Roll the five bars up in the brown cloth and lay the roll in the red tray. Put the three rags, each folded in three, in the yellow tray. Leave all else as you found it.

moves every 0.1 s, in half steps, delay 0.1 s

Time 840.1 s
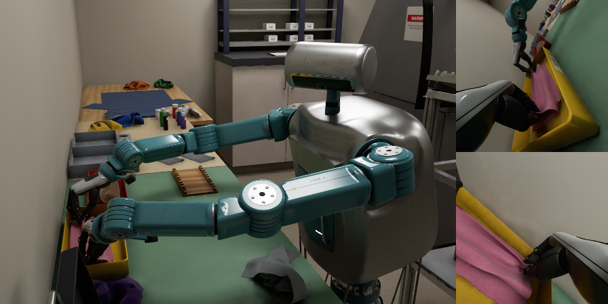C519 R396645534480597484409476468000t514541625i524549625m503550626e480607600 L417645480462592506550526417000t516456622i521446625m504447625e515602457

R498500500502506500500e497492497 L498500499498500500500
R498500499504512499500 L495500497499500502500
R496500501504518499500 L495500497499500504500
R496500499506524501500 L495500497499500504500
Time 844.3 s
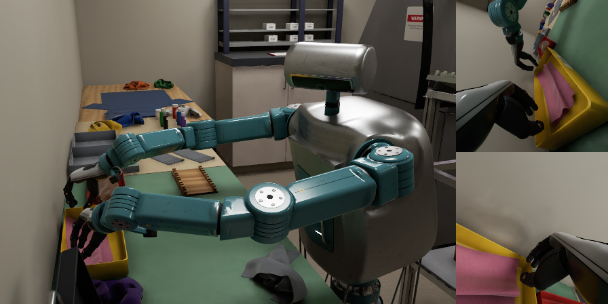C519 R396634537474596506404474507022t515529624i521566625m504566625e479599589 L415634476451587503546528416023t515472624i521434625m504434625e518600447

R518462516494466510500 L515462505i500499500
R518464514494470510500 L515464503t500501500
R511478510497480505500 L511476502
hold
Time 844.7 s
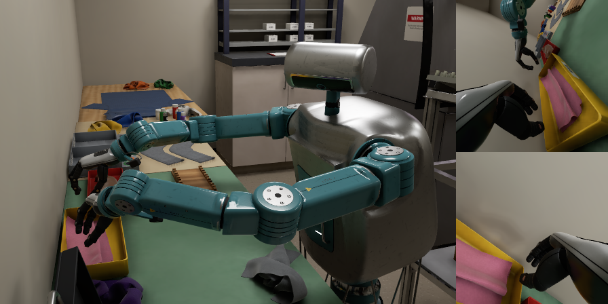C519 R400626540467594495407466486025t515527624i521567625m504567625e479599606 L419626476451587503546528416026t515474624i521433625m504433625e521597442

hold
hold
R501500498500498500500t500499500i500501500 L502498500501498498500
R503500495502494501500t500498500i500502500m500502500 L505496497503496497500
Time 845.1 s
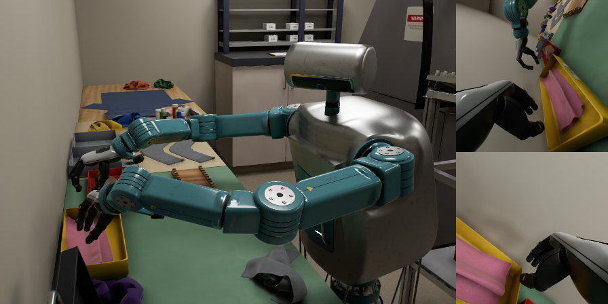C519 R400625540467594494408466482026t515527624i521567625m504567625e480599608 L419625476451587503546529416026t515474624i521433625m504432625e521597441

R504502493505486503500 L512494491509490494500
R507502488505476505500t500497500i500502500m500503500 L520492487512484489500
R508502484508470506500t500497500i500503500m500503500 L523488484513482487500
R508502484510468508500 L526486481515480486500
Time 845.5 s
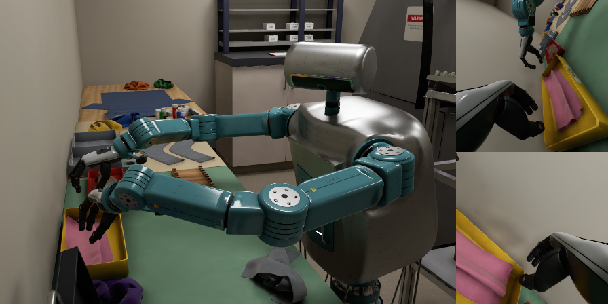C519 R401625538465593493411465472030t515525624i521569625m504570625e480600609 L422624475456589505553531421026t515474624i521433625m504432625e523596438

R508502484510468508500t500496500i500504500m500503500e500490510 L528486481517480484500
R510502481510466508500t500497500i500502500 L528486481517480484500
R510500481510466506500t500496500i500504500m500504500 L526486481517480486500e524482470
R508502484510468506500i500502500m500502500 L526486481517480486500
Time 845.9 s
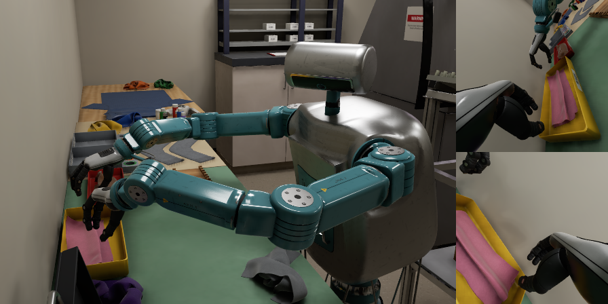C519 R403625534461592491423463448037t515521624i521573625m504573625e481598612 L428621471465593509568532434026t515474624i521433625m504432625e528594431

R508502484510468508500t500496500i500504500m500504500 L526486479517478484500
R510502483510466506500i500502500m500502500 L528486481517478484500
R508502482510466506500t500495500i500504500m500504500 L528486481517480484500
R508502482510466508500t501498500i500502500m500502500 L528488479515480484500
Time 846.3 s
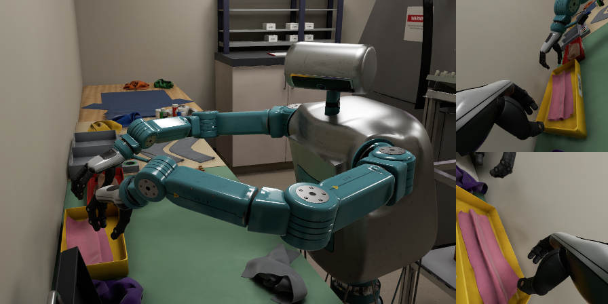C519 R405626531460591489440464429045t515517624i521577625m504577625e481597612 L434618467473595516581531450026t515474624i521433625m504432625e533590425

R508504482510466508500t501495500i500505500m500505500 L528490481513478487500
R508506482510468508500t500498500i500502500m500502500 L529492483512476489500
R507510478512468507500t500495500i500505500m500505500 L531496484506474490500
R507514476514468507500t500498500i500502500m500502500 L533502484498474492500
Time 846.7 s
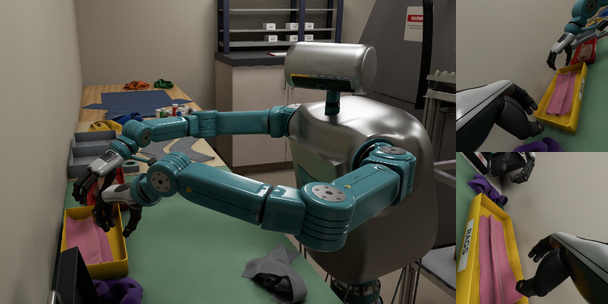C519 R406626527458589485462467414053t515513624i521581625m504581625e480597610 L441615463480595522591527467026t515474624i521433625m504432625e539588420

R506516474514468509500t500495500i500505500m500505500 L534504486494472493500
R506518474514468509500t500498500i500502500m500502500 L534508486493470496500
R504520474514468509500t500495500i500505500m500505500 L534508486493470496500e523480486
R504520474516468508500t500498500i500502500m500502500 L534508488493470496500
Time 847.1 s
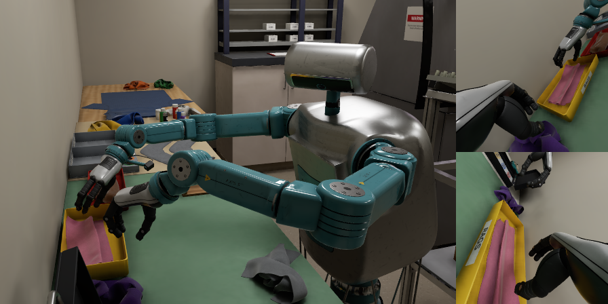C519 R408630521456588484485475404061t515509624i521585625m504585625e479598604 L448616460480597515597522487026t515474624i521433625m504432625e545585415

R504518474516470508500t500494500i500505500m500505500 L534508488491470496500
R506518474514470509500t500497500i500502500m500502500 L534508486491470496500
R507520476514470509500t500495500i500505500m500505500 L532508486493470496500
R505522476514472507500t500498500i500502500m500502500 L528506489493472496500
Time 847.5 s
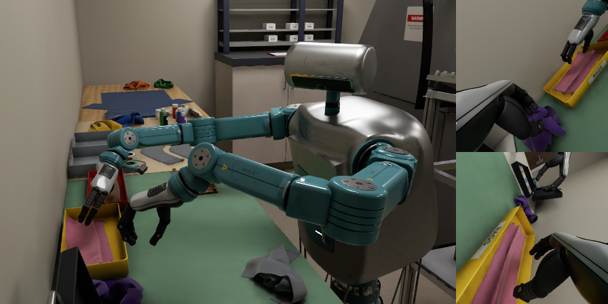C519 R409634515454587483509486401070t515504624i521589625m504589625e478599594 L455618456480598504598519507026t515474624i521433625m504432625e548582413

R503524479512476505500t500496500i500504500m500504500 L524506490493476496500
R504528481510482506500 L519504491495482497500
R503534485505488505500 L513504495497490497500
R504536489502494501500t500499500i500501500 L508502498498494499500
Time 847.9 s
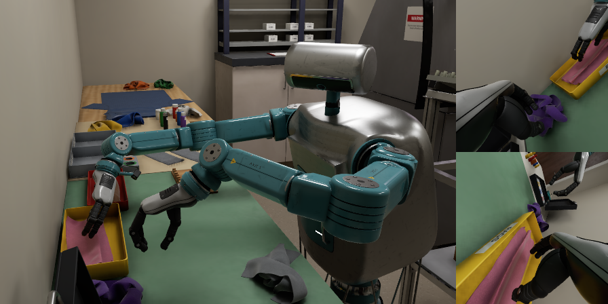C519 R410639511453587483527495404078t515500625i521593625m504593625e479600584 L461619454482598497595518524026t515474624i521433625m504432625e549581413

R503524495
hold
hold
hold
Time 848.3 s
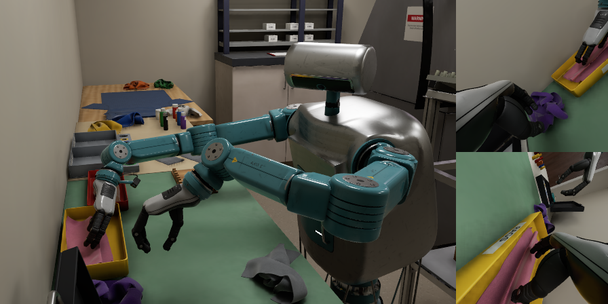C519 R410644509453587482530497405079t515499624i521594625m504594625e480602581 L462620453483598495595518527026t515474624i521433625m504432625e549581413

R498506500
R498512500
R500514498
R501512498
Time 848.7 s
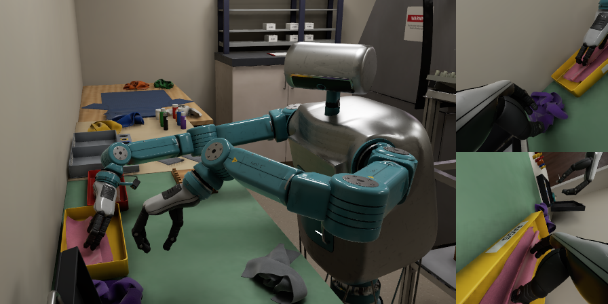C519 R410646509453587482530497405079t515499624i521594625m504594625e480602581 L462620453483598495595518526026t515474624i521433625m504432625e549581413

R504508501
R507506502
R509504504e496498519
R511502504
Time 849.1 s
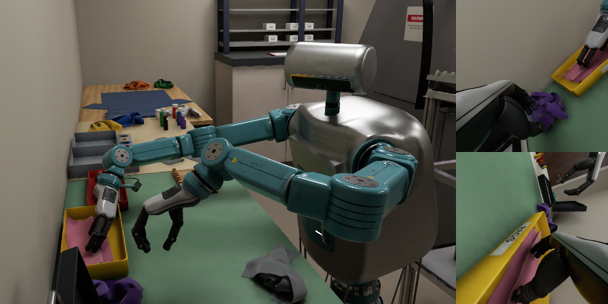C519 R411647509453587482530497405079t514499624i521594625m504594625e480604582 L462620453483598495595518526026t515474624i521433625m504432625e549581413

R513500503t501500500
R511500504
R511502504
R511502504
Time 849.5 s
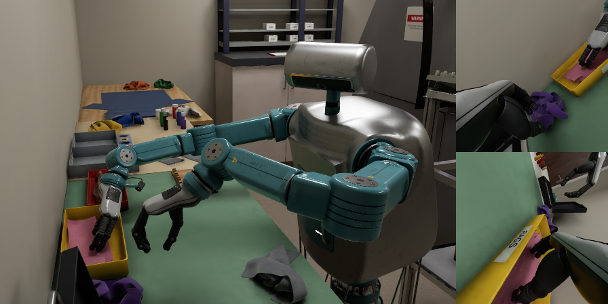C519 R413647510453587482530497405079t514499624i521594625m504594625e479603586 L462620453483598495595518526026t515474624i521433625m504432625e549581413

Rt501500500
R502500501
hold
Rt502500500
hold
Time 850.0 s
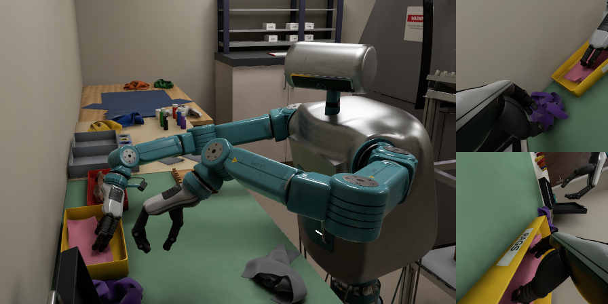C519 R415647511453587482530497405079t515500624i521594625m504594625e479604589 L462620453483598495595518526026t515474624i521433625m504432625e549581413

R500498500
R500496500
R500488500
R500480502t500499500
R503468505t499500500
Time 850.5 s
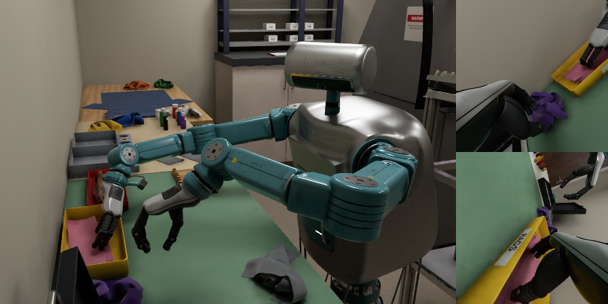C519 R415646511453587482530497405080t516499624i521594625m504594625e479603589 L462620453483598495595518526026t515474624i521433625m504432625e549581413

R506458509
R510446514
R511438520
R514432523
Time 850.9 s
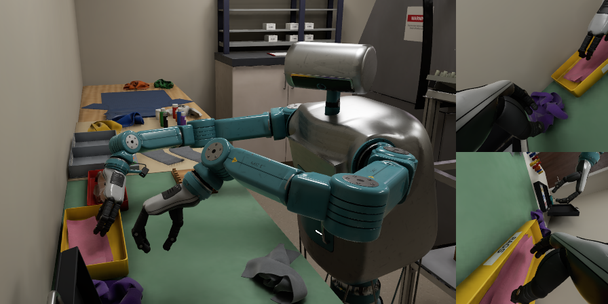C519 R416636513453587482530497405080t515499624i521594625m504594625e479600593 L462620453483598495595518526026t515474624i521433625m504432625e549581413

R513434521
R510458514
R503486505
hold
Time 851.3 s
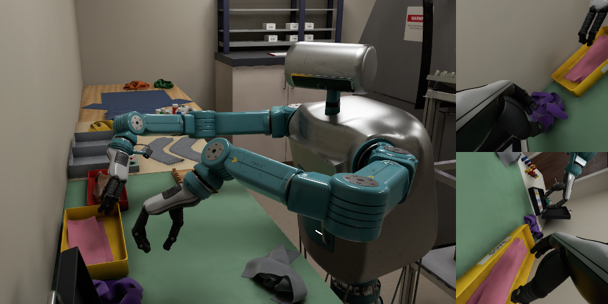C519 R419625517453587482530497405080t515499624i521594625m504594625e478594599 L462620453483598495595518526026t515474624i521433625m504432625e549581413

hold
R501500498500500498500 L498500500500502500500
R505498497501502494500t500503500i500498500m500498500 L494500499500504500500t500501500i500499500m500499500
R511496495499506486500t500505500i500497500 L487500497500508500500
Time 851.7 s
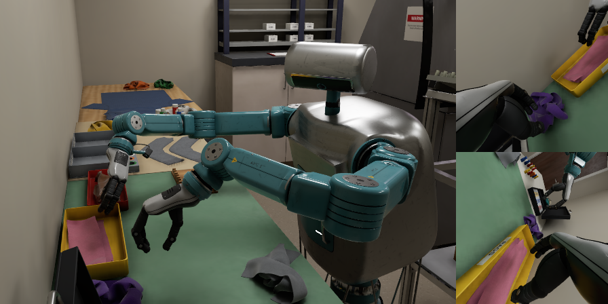C519 R419625517454587482530496405080t515499624i521594625m504594625e478594599 L461620453483598495595518526026t515474624i521433625m504432625e549581413

R517494494497510478500t500502500i500498500e499488494 L482500494500512502500t500502500i500498500m500498500
R520492491495512472500t500503500i500498500m500499500 L478500493500516502500
R522492489494514468500t500509500i500494500m500496500 L475500492500518502500t500503500i500498500m500498500
R522492489496514468500t500504500i500496500 L473500492500518502500t500502500i500498500
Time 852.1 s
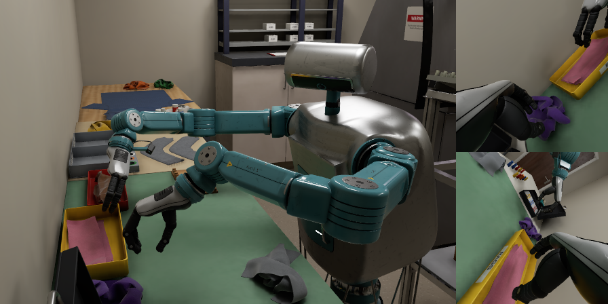C519 R423623515468593483521489403073t515503624i521591625m504592625e478592597 L457620452482598497597518516029t515475624i521431625m504430625e549582413

R524492490496514468500t500505500i500496500 L473500492500516502500t500502500i500498500m500498500
R524492490494514468500t499500500m500498500 L473500492500516502500i500498500e495498503
R524494490494514468500t500502500m500499500 L473500492499518504500t500502500i500498500m500498500e495498503
R522494491496514468500t500508500i500494500m500497500 L473500492499518504500
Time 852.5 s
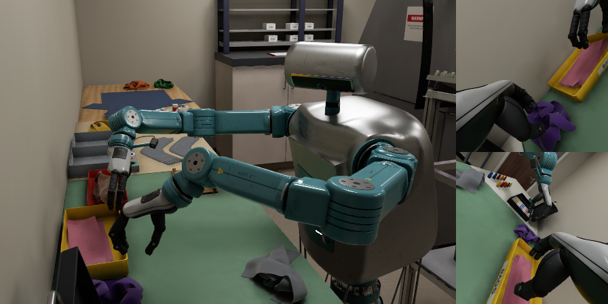C519 R429622513490598482507483402064t515508624i521586625m504588625e478592595 L451620451481598500598519504033t515477624i521429625m504428625e547582414

R522494491496514468500t500504500i500495500m500495500 L475502490500518502500t500503500i500498500m500498500
R524494490494514468500i500496500m500495500 L473500490500518502500
R526494488493516469500t500502500i500496500m500495500 L471500492500518502500t501503500i500498500m500498500
R527496485492518473500m500495500 L471502492501518504500
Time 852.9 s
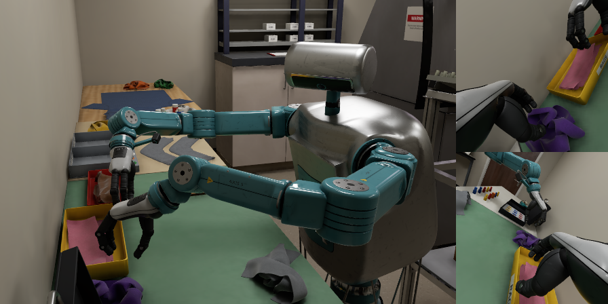C519 R435621510511597479492479402054t515513624i521581625m504583625e478593594 L445620449479598502597521490038t515480624i521427625m504426625e546583415

R529500483491520478500t500504500i500495500m500495500 L471506491501520504500t500502500i500498500m500498500
R531504476489524482500t500504500i500495500m500495500e502512533 L467510491500524502500t500502500i500498500m500498500
R534506471487526487500t500504500i500495500m500495500e503510538 L465512490500526502500t500502500i500497500m500498500
R537506466485528489500t500504500i500495500m500495500 L465514490501526504500t500502500m500498500
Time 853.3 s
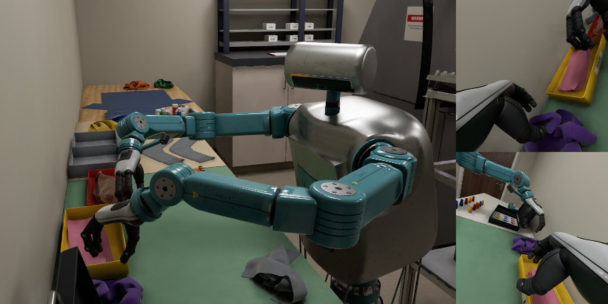C519 R442621505521593469473475407044t515517624i521575625m504577625e478595598 L439621447478597507594523474043t515482624i521424625m504424625e542586417

R541508464484530492500t500504500i500495500m500495500 L463514490499526504500t500502500i500498500m500498500
R541510464484532492500t500504500i500495500m500495500 L462516488499528504500t500503500i500498500m500497500
R538508468486528491500t500504500i500496500m500495500 L465514490501526504500m500498500
R526502479490516494500t500504500i500497500m500496500 L480510494500516502500
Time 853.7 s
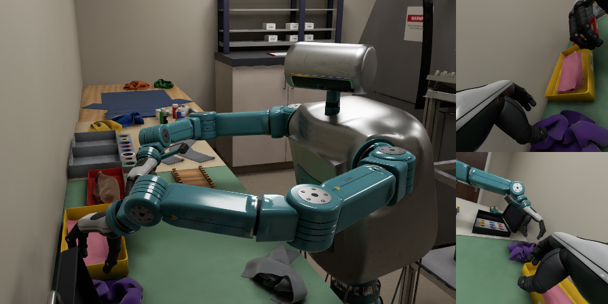C519 R450622497518587454451468419034t515521625i521569625m504571625e479597605 L431624445478597512586525457048t515485624i521422625m504421625e533591424

Rt500501500i500499500m500499500
R502500500498502500500t500507499i500495499m500498499
Rt500502500i500499500m500499500 L500500498
Rt500504499i500498499
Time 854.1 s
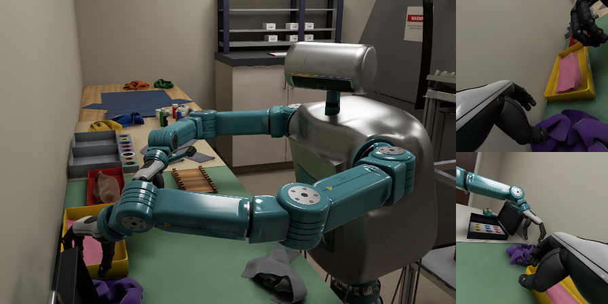C519 R453622495517585450447466423025t516526624i521566625m504568625e479596607 L429625445478597513584526452049t515486624i521421625m504421625e529592429

Rt500499500i500502500
L498502500498500500500
Ri500502501 L499504502494500501500t500499500i500501500m500501500
L498512507486500501500
L496518509478500501500t500498500i500502500m500502500
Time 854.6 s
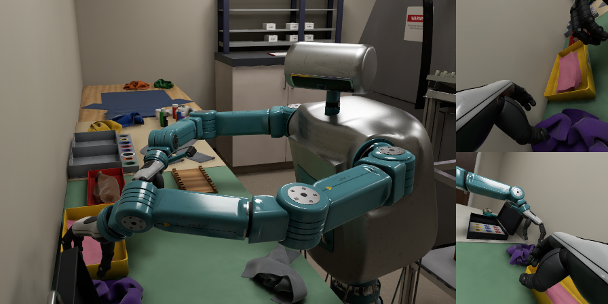C519 R453622495517585450447466423026t516527624i521567625m504567625e479596607 L429626445477597511584525452049t515486624i521421625m504421625e529592429

L495524512471500501500t500495500i500503500
L494526510471500501500t500498500i500502500m500502500e495486505
L494526508475500500500t500497500i500502500
L495524505480500501500t500501500i499500500
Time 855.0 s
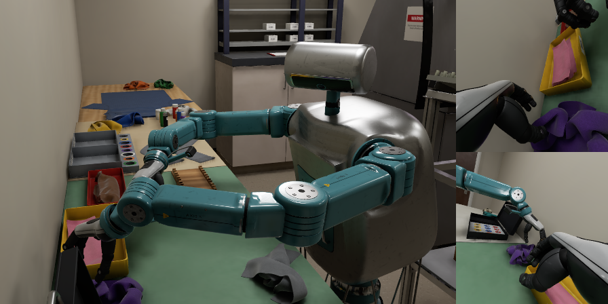C519 R453622495517585450447466423026t515526624i521567626m504567625e479596607 L428631446477597493584516448044t515482624i521424625m504423625e529591429

L497526503488500501500
L496526501494500499500t500501500
L498524499
L497522497i501500500
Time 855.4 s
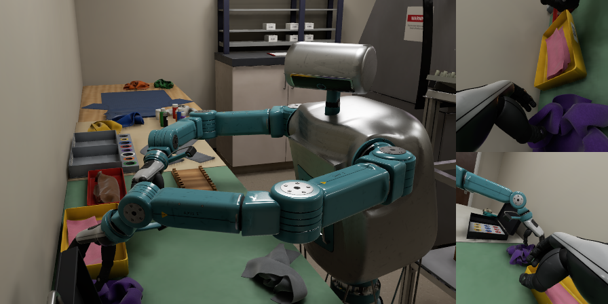C519 R453622495517585450447466423026t515526624i521567626m504567625e479596607 L427636446477596483584511447044t515483624i521424625m504424625e528591431

L499514496
hold
L500500500
hold
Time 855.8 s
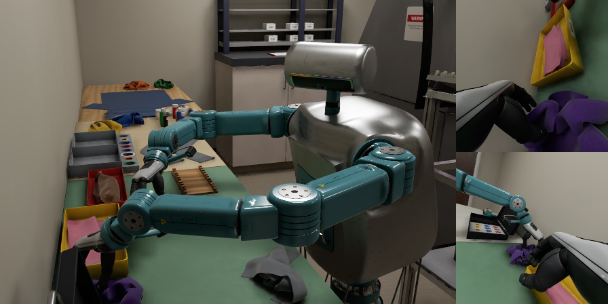C519 R453622495517585450447466423026t515526624i521567626m504567625e479596607 L426639446477596482584510447044t515483624i521424625m504424625e527593431

Lt500497500i500503500m500503500
Lt500495500i500505500m500505500
Li500505500m500505500
Lt500496500i500505500m500505500
Lt500496500i500505500m500505500
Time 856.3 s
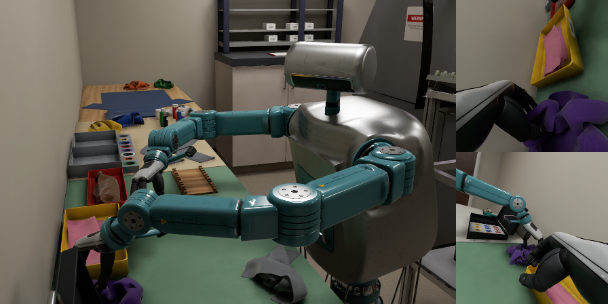C519 R453622495517585450447466423026t515526624i521567626m504567625e479596607 L426639446477596482584510447035t515478624i521429625m504429625e527593431

Li500505500m500505500
Lt500496500i500505500m500505500
Lt500496500i500505500m500505500
Lt500496500i500505500m500505500
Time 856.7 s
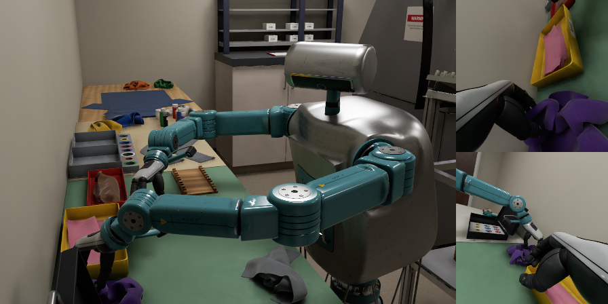C519 R453622495517585450447466423026t515526624i521567626m504567625e479596607 L426639446477596482584510447024t515475624i521435626m504435625e527593431

Lt500496500i500506500m500505500
Lt500496500i500506500m500505500
Lt500496500i500506500m500506500
Lt500495500i500506500m500506500
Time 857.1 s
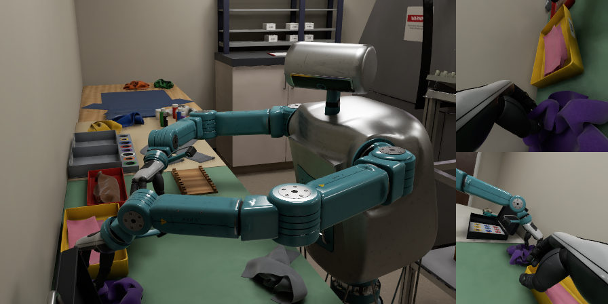C519 R453622495517585450447466423026t515526624i521567626m504567625e479596607 L426639446477596482584510447013t515470624i521442626m504441626e527593431

Lt500495500i500506500m500506500
Lt500495500i500506499m500506499
Lt500495500i500507499m500506500
Lt500495500m500505500
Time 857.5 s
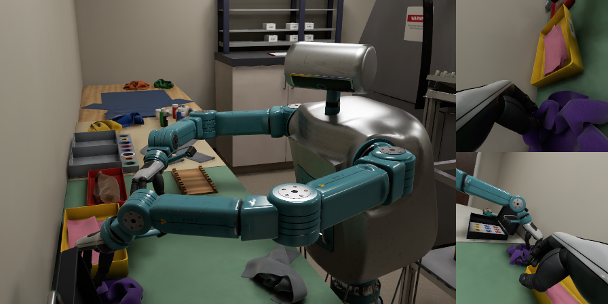C519 R453622495517585450447466423026t515526624i521567626m504567625e479596607 L426639446477596482584510447001t516464624i522449625m504448625e527593431

Lt500495500m500504500
Lt500493500
Lt500492500i499504499
Lt500492497i499505498m500503498
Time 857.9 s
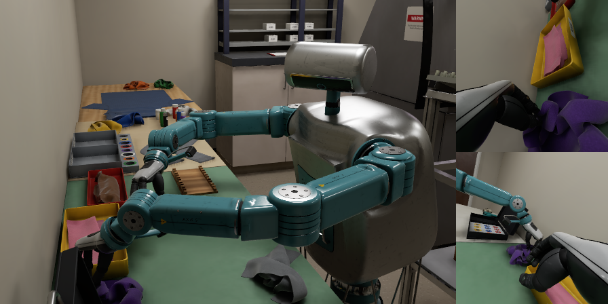C519 R453622495517585450447466423026t515526624i521567626m504567625e479596607 L426639446477596482584510447000t515462626i522449626m504452626e527593431

Lt501484494i498511496m501506497
Lt502476490i497516493m501508496
Li497515493
Lt502475490
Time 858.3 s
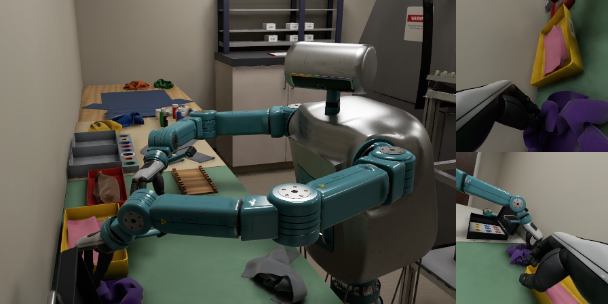C519 R453622495517585450447466423026t515526624i521567626m504567625e479596607 L426639446477596482584510447000t515462625i524452625m505453625e527593431

Li495512494
hold
hold
Li501515494
